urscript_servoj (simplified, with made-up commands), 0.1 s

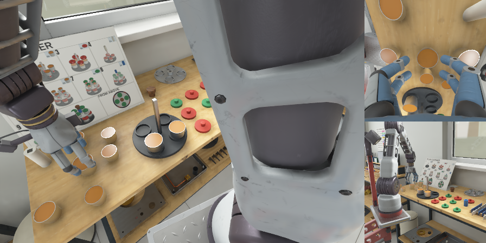R joints -47 17 118 0 46 32, 614 329 80, 0 -1 -100, 96 27 0, 62, tips 19 -39 146, 18 39 146, -18 39 146, -18 -39 146. Torso joints 352. Base. Camera 304 159 462, 62 -26 -74, -39 -92 0
servoj([-0.8153, 0.2900, 2.0588, -0.0083, 0.8007, 0.5499])
rq_move(129)
set_thumb([0.019, -0.039, 0.146])
set_index([0.018, 0.039, 0.146])
set_middle([-0.018, 0.039, 0.146])
set_ring([-0.018, -0.039, 0.146])
set_torso([0.352])
set_base([0.000, 0.000, 0.0000])

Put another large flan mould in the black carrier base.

servoj([-0.8238, 0.3164, 2.0552, -0.0043, 0.7699, 0.5818])
rq_move(128)
set_thumb([0.019, -0.040, 0.146])
set_ring([-0.018, -0.040, 0.146])
set_base([0.000, 0.000, 0.0003])
